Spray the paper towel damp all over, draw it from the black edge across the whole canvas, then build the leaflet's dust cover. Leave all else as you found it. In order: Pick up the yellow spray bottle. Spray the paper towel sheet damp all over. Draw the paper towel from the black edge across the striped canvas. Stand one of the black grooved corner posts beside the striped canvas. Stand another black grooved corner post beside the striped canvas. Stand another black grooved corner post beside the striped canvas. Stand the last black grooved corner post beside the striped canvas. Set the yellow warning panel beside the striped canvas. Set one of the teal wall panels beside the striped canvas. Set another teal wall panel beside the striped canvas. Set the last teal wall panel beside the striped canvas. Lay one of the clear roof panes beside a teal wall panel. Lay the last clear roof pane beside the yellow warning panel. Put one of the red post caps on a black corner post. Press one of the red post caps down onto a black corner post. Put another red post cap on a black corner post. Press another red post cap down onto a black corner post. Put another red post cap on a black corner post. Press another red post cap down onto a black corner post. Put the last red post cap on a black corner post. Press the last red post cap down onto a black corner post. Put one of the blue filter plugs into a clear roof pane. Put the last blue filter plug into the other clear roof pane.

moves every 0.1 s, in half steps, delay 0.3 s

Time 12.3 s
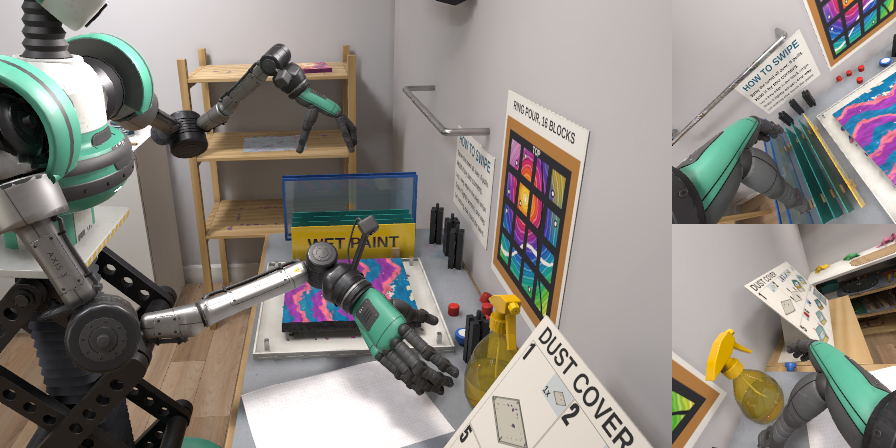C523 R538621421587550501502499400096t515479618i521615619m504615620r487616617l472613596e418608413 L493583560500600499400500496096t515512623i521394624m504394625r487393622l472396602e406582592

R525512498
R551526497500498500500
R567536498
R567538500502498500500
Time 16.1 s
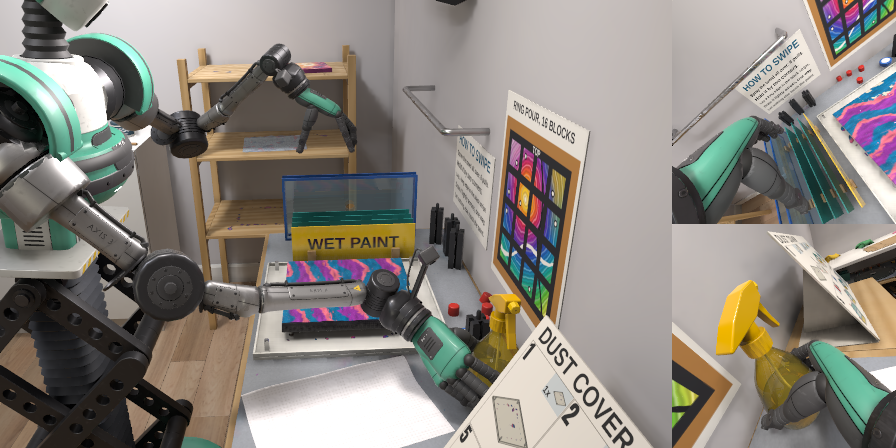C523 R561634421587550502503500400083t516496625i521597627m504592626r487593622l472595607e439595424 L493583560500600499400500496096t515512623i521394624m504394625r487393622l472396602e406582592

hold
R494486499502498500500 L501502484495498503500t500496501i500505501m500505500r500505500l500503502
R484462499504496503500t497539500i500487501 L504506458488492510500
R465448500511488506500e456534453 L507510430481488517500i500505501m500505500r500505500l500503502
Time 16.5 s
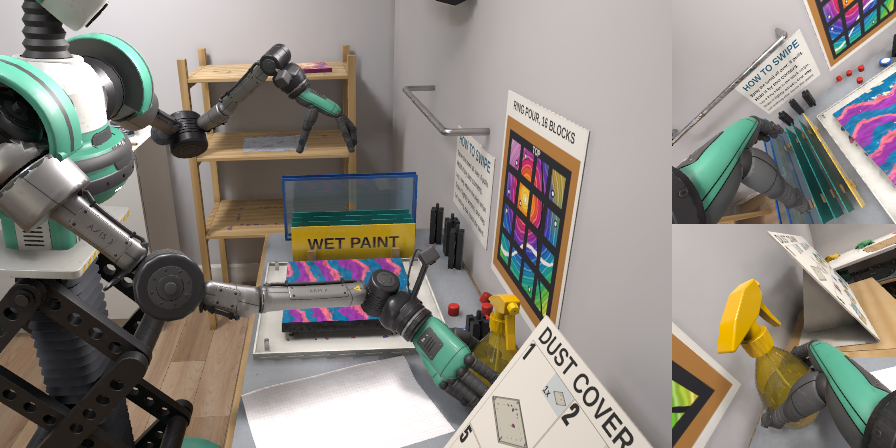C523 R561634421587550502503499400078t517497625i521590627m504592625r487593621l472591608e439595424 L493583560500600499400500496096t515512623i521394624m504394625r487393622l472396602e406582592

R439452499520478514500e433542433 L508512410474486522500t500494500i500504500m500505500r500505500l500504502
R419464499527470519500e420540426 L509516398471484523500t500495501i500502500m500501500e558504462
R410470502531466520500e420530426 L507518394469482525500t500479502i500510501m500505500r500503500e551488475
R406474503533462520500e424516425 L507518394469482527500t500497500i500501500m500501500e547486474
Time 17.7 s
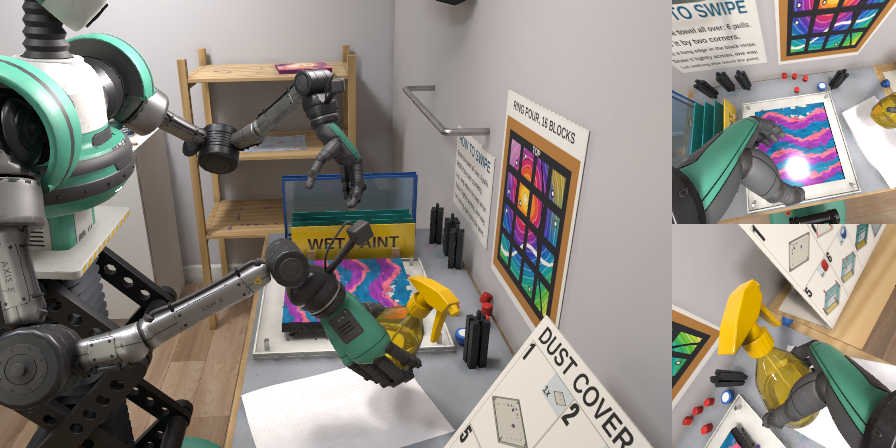C523 R519619425548556567542553426079t515498625i521591627m504593626r487594621l472591608e405604390 L496591505466576444416449482083t515501624i521404625m504403625r488402622l472402606e431586569

R407480507534462525500 L506522389469482527500e503518438
R409482508534462523500t498537500r501489501 L506522389469480527500e508504459
R415482507533464520500 L506522389467480524500e511496476
R428484507527470519500 L507522396467480524500e511492482
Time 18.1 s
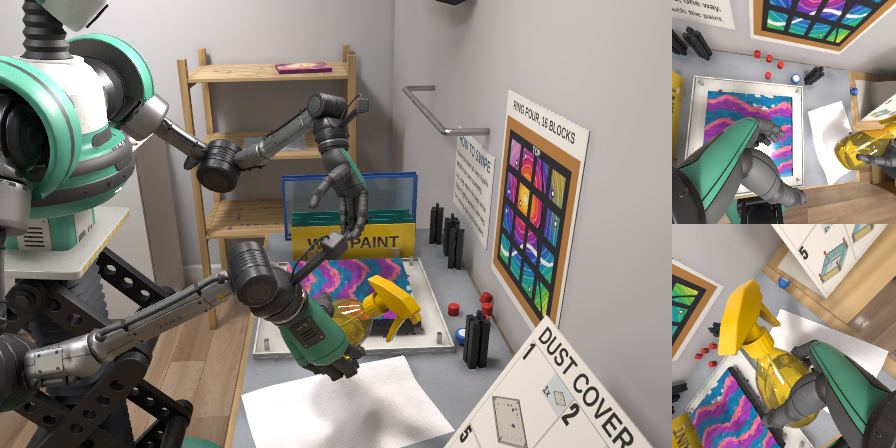C523 R498615427519543588548574454079t515498625i521591627m504593626r488595622l472591608e395602383 L498595480462553424430430486085t515503624i521403625m504403625r488402622l472402606e434592554

R448490505520478514500 L508522402469482523500e513490482
R467494502513486508500t499537500i499486501r501490500 L507520416474484520500e514490480
R481496503507492505500 L505514440481488515500e506498479
R489496502504494503500 L501508462488492510500
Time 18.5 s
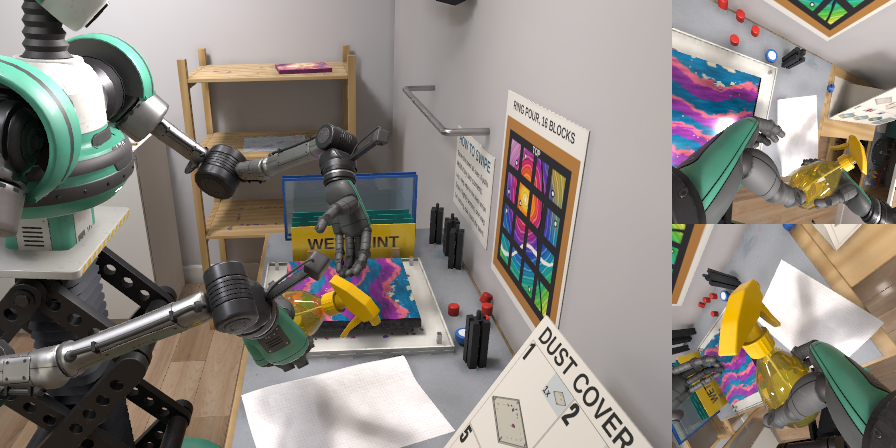C523 R480612429491523597543588483079t514498625i521591627m504593626r488595622l472591608e389600381 L499599456465526410447415497085t515503624i521403625m504403625r488402622l472402606e436592547

L500504480
L499502492498498502500
L501500496
R500498500500500502500
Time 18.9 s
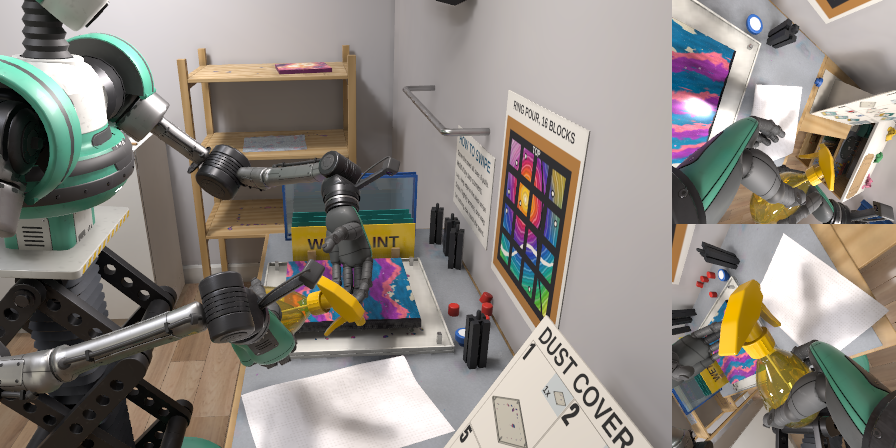C523 R474611429483516597541591492079t514498625i521591627m504593626r488595622l472591608e388600381 L500601442470508405458409506085t515503624i521403625m504403625r488402622l472402606e437591542

hold
Rt500536500r501489501
hold
hold
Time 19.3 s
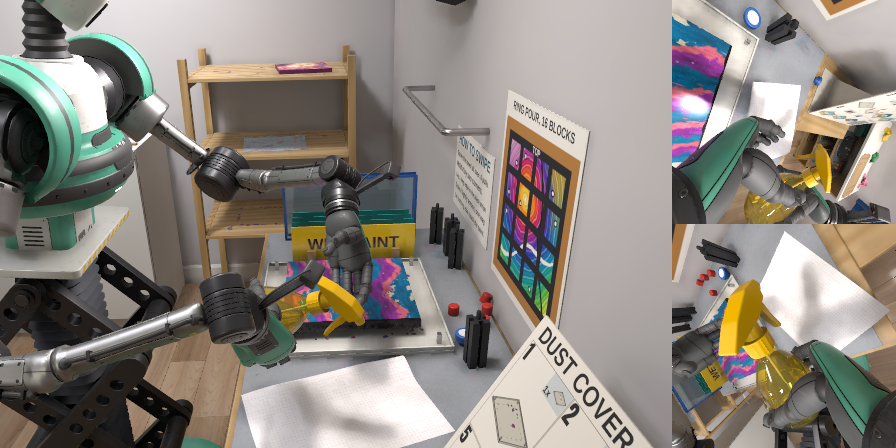C523 R474611429483516597540591492079t514498625i521591627m504593626r488595622l472591608e389600381 L500601440471506405459409506085t515503624i521403625m504403625r488402622l472402606e437592540

hold
L491502480500502500500
L483504458500504500500
R498498500 L478506441500504500500
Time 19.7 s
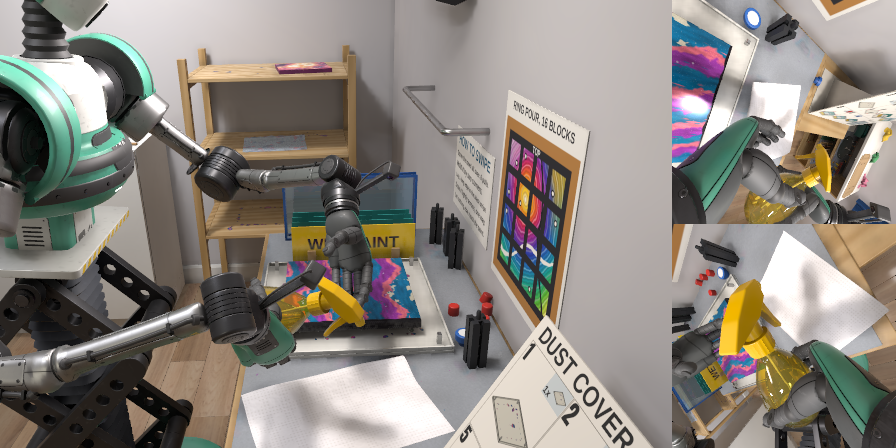C523 R474611429483516597540591492079t515498625i521591627m504593626r487595622l472591608e389600381 L500601440471507405459409506085t515503624i521403625m504403625r488402622l472402606e437592541

L477506437
L478504441502502500500
L483502450
L488502463e506494481
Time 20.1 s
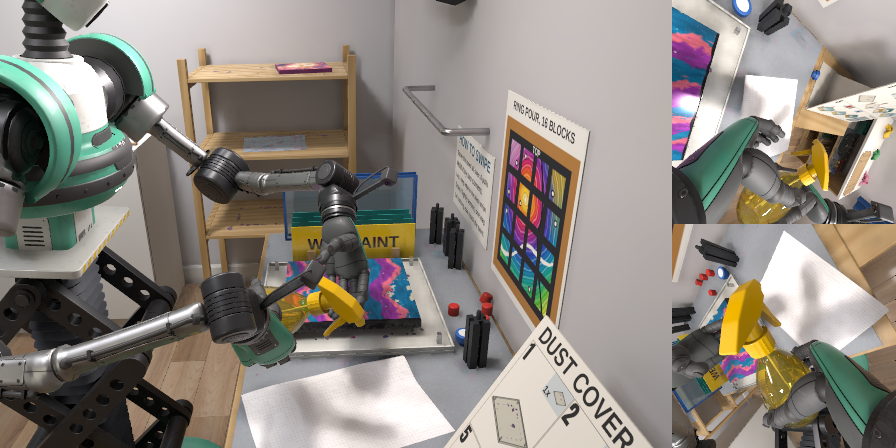C523 R474611429483516597540591492079t515498625i521591627m504593626r487595622l472591608e389600381 L497602431469506405459409507085t515503624i521403625m504403625r488402622l472402606e438592534

L492502476e507492493
L495500485e508492501
L498500491e508492503
L498500498e504494503
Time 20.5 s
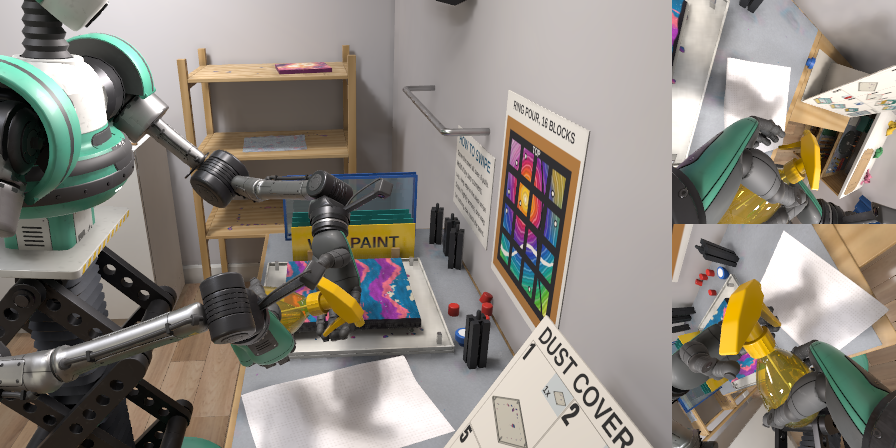C523 R474611429483516597540591492079t515498625i521591627m504593626r487595622l472591608e389600381 L494603421468507406459409507085t515503624i521403625m504403625r488402622l472402606e439590529

Le502498502
hold
hold
hold
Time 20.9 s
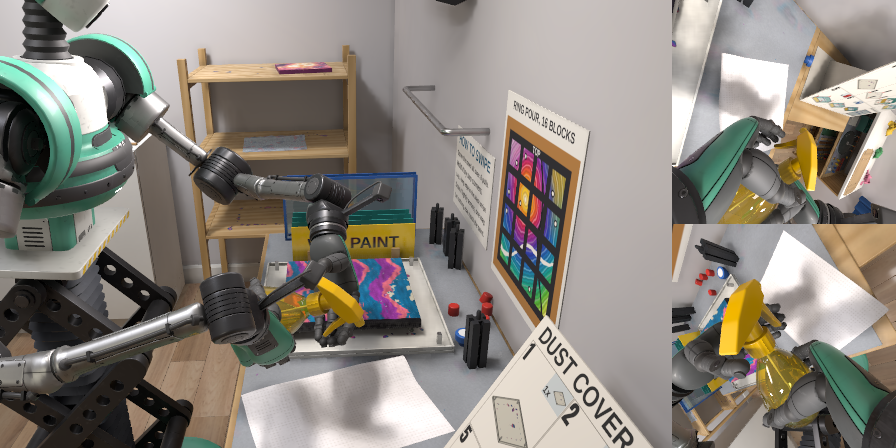C523 R474611429483516597540591492079t515498625i521591627m504593626r487595622l472591608e389600381 L493603420468507406459409507085t515503624i521403625m504403625r488402622l472402606e440589530

Rt500535500r501490500
Lt500496500i500504500m500503500r500503500l500499500
Lt500491500i500509500m500508500r500508500l500504502
Lt500487500i500513500m500512500r500512500l501508503
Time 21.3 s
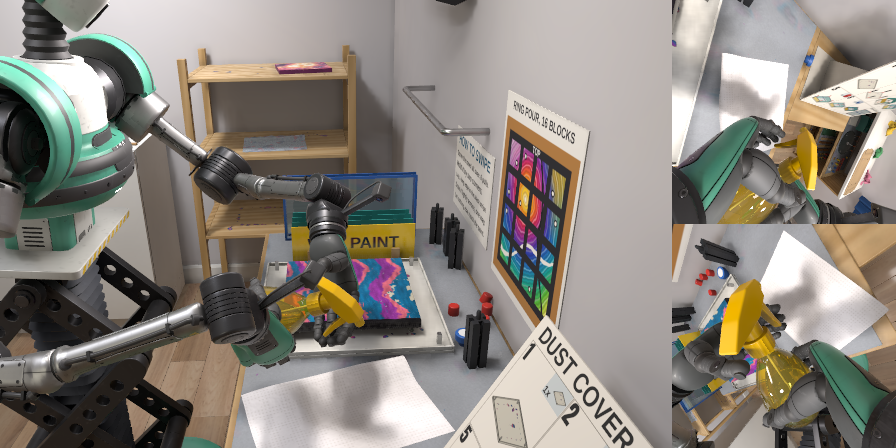C523 R474611429483516597540591492079t515498625i521591627m504593626r487595622l472591608e389600381 L493603420468507406459409507085t515503624i521403625m504403625r488402622l472402606e440589530

Lt500487500i500513500m500512500r500512500l501511503
Lt500488500i500513500m500499500r500512500l500510502
Lt500501500i500512500r500512500l500511501
Lt500488500i500505500m500504500r500502500l500505500
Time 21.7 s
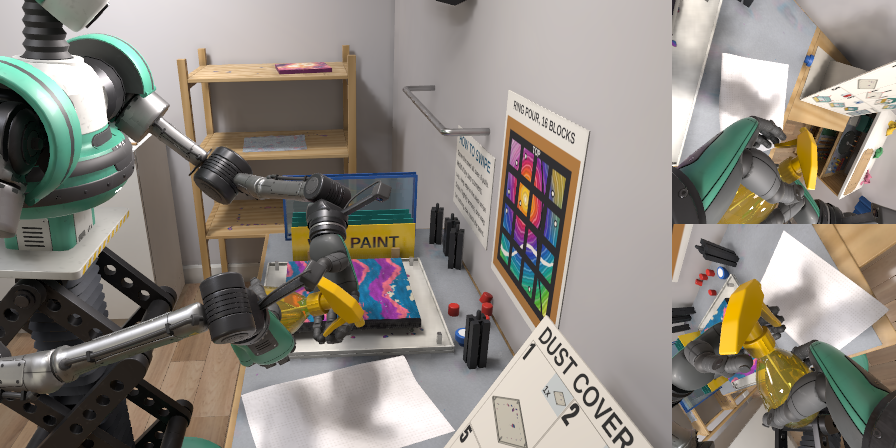C523 R474611429483516597540591492079t515498625i521591627m504593626r487594622l472591608e389600381 L493603420468507406459409507065t515493624i521414625m504411625r488412622l473408608e440589530

Lt501473496i499512498m500510499
Lt503461492i499517497m500512498
L500500500t503465492i500518497
Lt502465491i500523496m500511499r500503500l500503500
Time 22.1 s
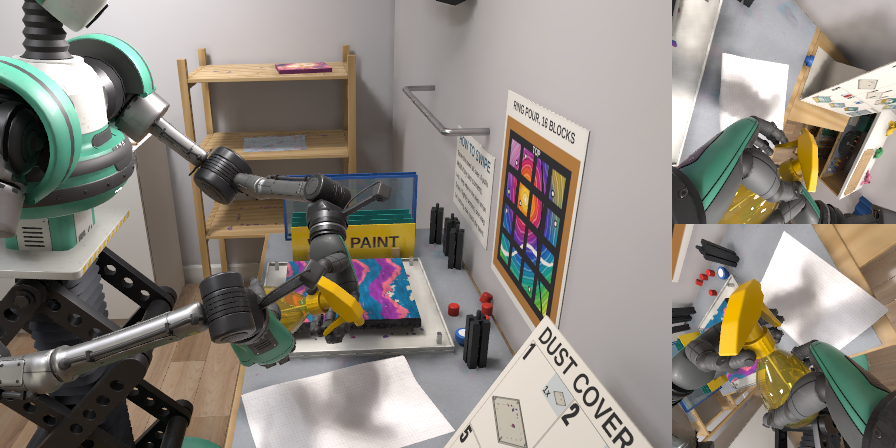C523 R474611429483516597540591492079t515498625i521591627m504593626r487595622l472591608e389600381 L493603420468507406459409507062t515492624i521419626m504411625r488423622l473419609e440589530

Lt500467490i500525495m501510499r500507500l500506500
Ll500506500
R498496502500500498500t495534500r501490501 Lt500467490i501522495m501505499
R488496498500498498500 L494502499498498500500t499480496i501513498m500503500r499500500l500501500
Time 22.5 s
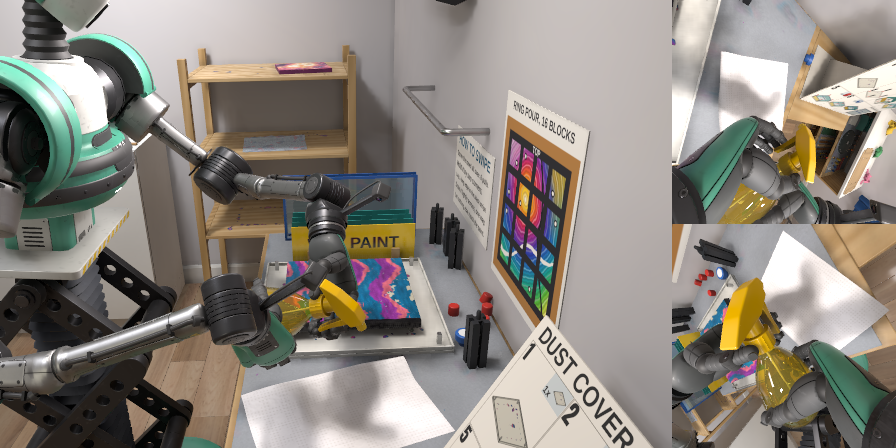C523 R474611429483516597539592492078t518499626i520592627m504593626r487594622l472591608e389600381 L492603419468507406460409507044t517481624i520423625m504422624r488422622l473420609e440589530

R468494486498494500500 L474502489496494499500t500496500i500502500m500501500r500498500l500498500
R450494474494490499500 L455502481494490499500t500501500i500499500m500499500r500497500l500497500
R441496469494488499500t494534500r502490500 L443500477494486499500i500499500m500500499r501496500l500496500
R439498466494486499500 L439500479494486501500t501497499i500499500m500501499r500496500l500496500
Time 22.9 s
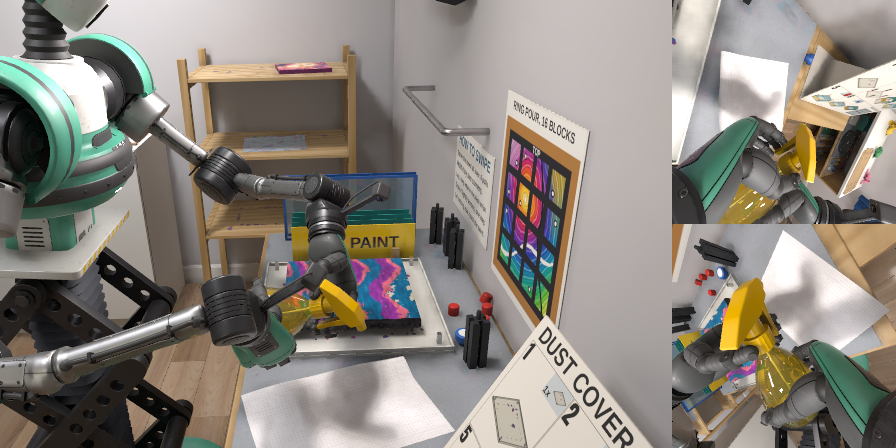C523 R473611429482515597539592493078t518499626i520592627m504593626r487594622l472591608e387600380 L491603419469506405460409507045t517483625i520423625m504422625r487426622l473425609e438591530

R439498464494486501500e457474478 L437498478494488501500i500499500r500496500l500496500
R443498467494486501500e457464470 L441500479494488501500t501502500i500494500m499498500r500492500l500492500
R449498470496488501500e463468479 L447500480494488501500t501507500i500489500m499493500r500489500l500489499
R462498477496490499500 L458500484496492501500t500507500i501489500m499493500
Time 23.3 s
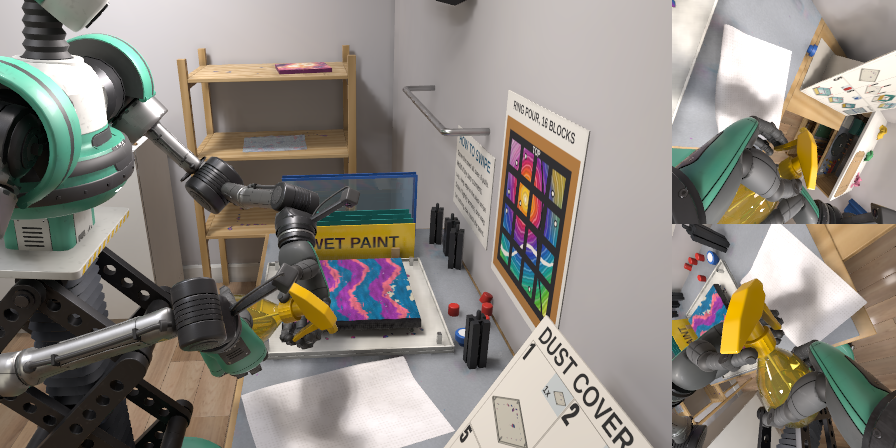C523 R462611423474519595540591492079t515498625i520592627m504593626r488595622l472591608e380598378 L482603415477503403459409507057t516490625i520420625m504416625r488422622l473420609e433596532

R480498488 L477498492498496502500i501496500m499494500
Lt499501500i501501500m500499500
Lt499499500i500503500m500503500
Rt499534500i500486501
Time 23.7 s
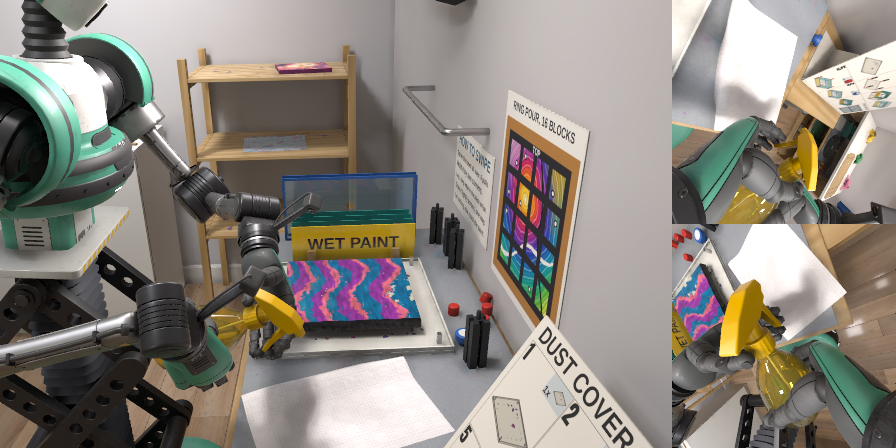C523 R451611416466523591540591492079t513498625i521591627m504593626r488595622l472592608e372592374 L471603411485499401459409507073t516496624i520408626m504408625r488411622l473408608e426601533

Lt500495500i500503500m500504500r500504500l500508501
Lt500490500i500508500m500508500r500510500l500513501
Lt500488500i500511500m500512500r500512500l500514501
Rt500534501m500479498r501489501 Lt499500500i500511500m500499500r500512500l500505500
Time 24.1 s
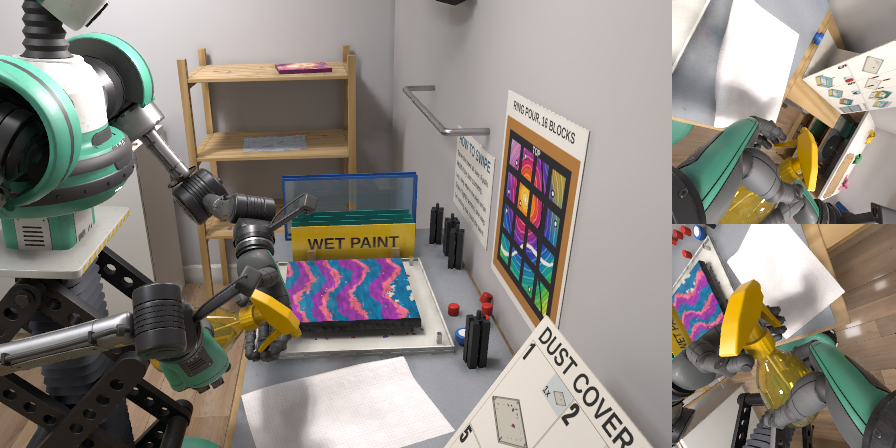C523 R451611416466523591540591492079t513498625i521591627m504593626r488595622l472592608e372592374 L471603411486499401459409507071t515496624i521410626m504409625r488410622l473408608e426601532

R500498500 Li500504500m501500500r500501500
Lt500488499m501502499l500496500
Lt502472496i500510498m500508499
Rt501535501r501490501 Lt503461492i499517497m500511499
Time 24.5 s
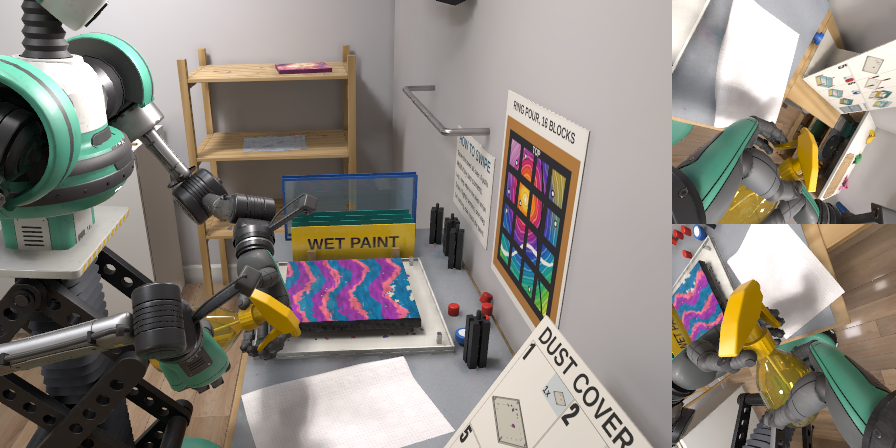C523 R451611416466523591541591492079t513498625i521591627m504593626r488595622l472592608e372592374 L471603411486499401459409507062t515493624i521419626m504412625r488424622l473422609e426601532

Lt502465493i499518497m500511499
Lt502465491i500523496m500513498r500503500l500503500
Li501525495m500512498r500506500l500506500
Lt500467490i501524495r500507500l500507500
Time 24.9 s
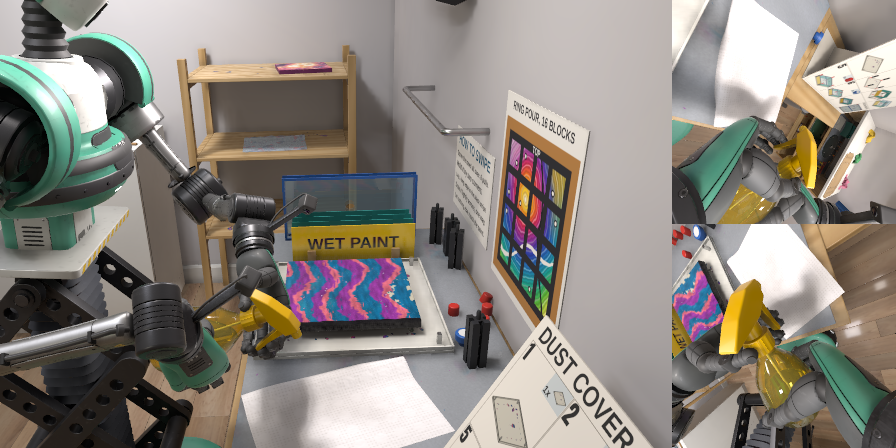C523 R451611416466523591540591492079t516498626i521592627m504593626r488595622l472592608e372592374 L471602411485498401460409507052t516485624i521420625m504416625r488420622l473419609e426601532

Lm501506499
R490496498 L494502499t499479496i500513498m500503500r500501500l500501500
R471496491e469482492 L475502493t500496500i500502500m500501500r500497500l500497500
R452496483t496534500i500485501r501491500e450472493 L456504486502500498500t500501500i500499500m500499500r500496500l500496500
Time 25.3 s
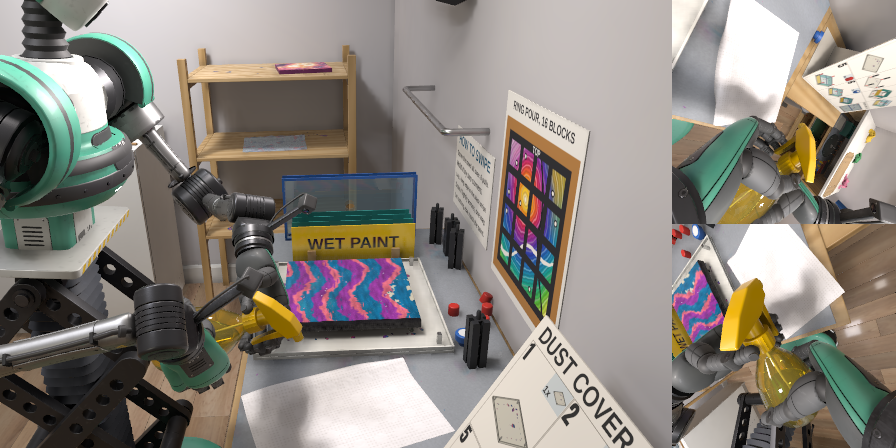C523 R451611416466522591540591493079t517499626i521592627m504593626r488595622l472592608e373592374 L470602411485498401460409507043t517481624i520424625m504423624r488426622l473424609e426601532

R443496479e443474502 L444502482t500500499i500499499m500500499r500495500l500496500
R443498477500500500500e443468502 L441498479t501497499i500499500m500501499r500496500l500496500
R443498479e444468504 L441500479t501497500i500499500m499502499r500496500l500496500
R447498480e449478513 L445500480t500503500i500494500m499498499r500492500l500492500
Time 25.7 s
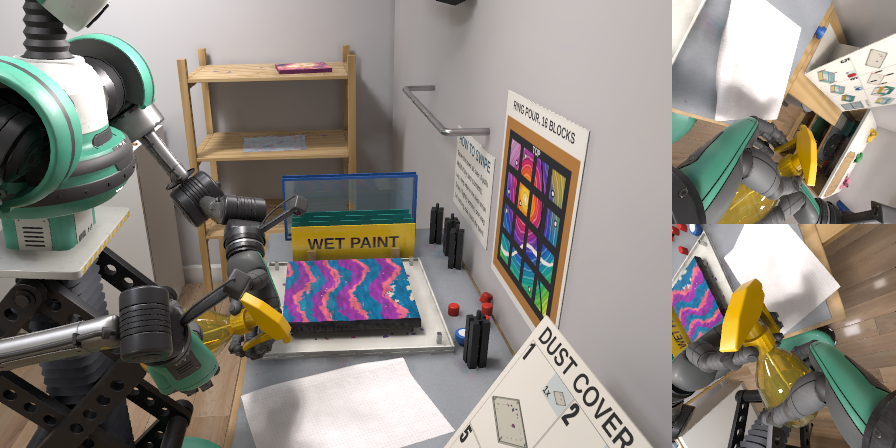C523 R446611415465522591540591493079t516499626i521592627m504593626r488595622l472592608e367589373 L466603409486499401460409507052t517487625i520421626m504419625r488425622l473423609e424603532

R455498481 L452500483t499508500i500490500m499493500r500489500l500489499
R466498486 L462500487t499508500i500490500m499493500
R481498492500498500500 L479498494i500496500m500495500e496500499
Lt499501500i501501500m500499500
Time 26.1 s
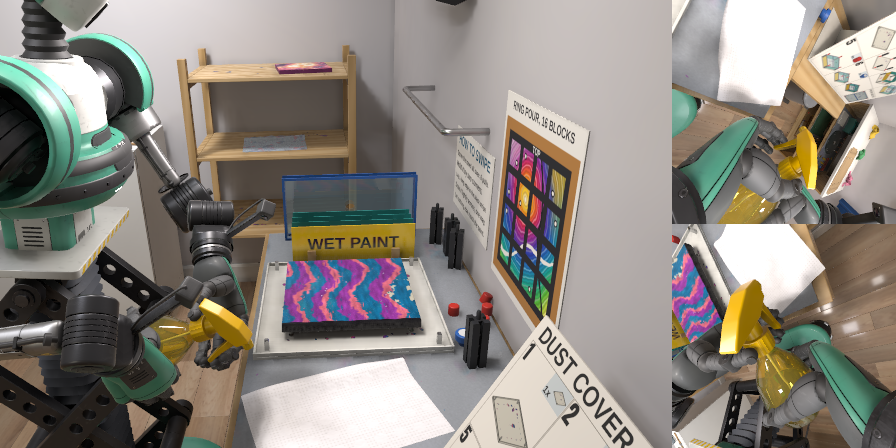C523 R434611410465522591540591493078t515499626i521591627m504593626r487595622l472592608e355583375 L454603405486499401459409506060t516490624i520417625m504414625r488419622l472417610e420606530

Lt500499500m501503500
Lt500498500
Lm500503500
Lt500498500i500501500r500501500l500502501
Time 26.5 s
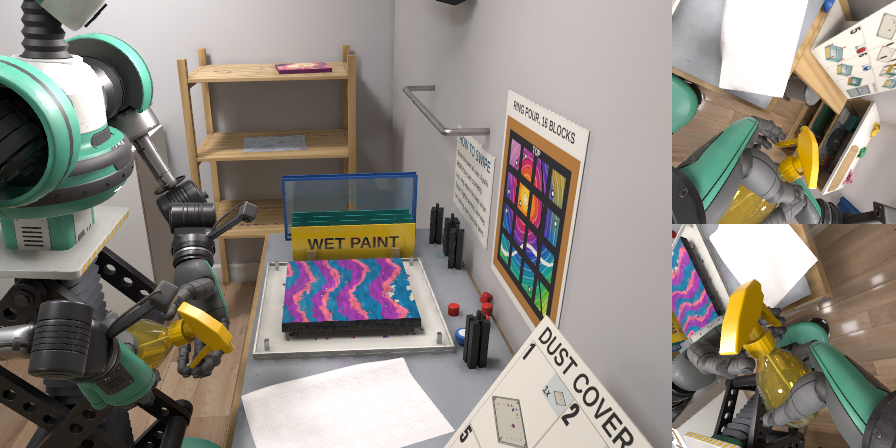C523 R429611408465522591540591493078t514499625i521591627m504593626r487595622l472592608e351582377 L449602403486499401459409506075t515498624i521409625m504407625r487410622l472408608e418606529

Lt500493500i500507500m500501500r500507500l500507501
Lt500488500i500512500r500512500l500512501
Lt500488500i500512500r500512500l500511500
Lt500498500i500501500m500502500r500501500l500500499
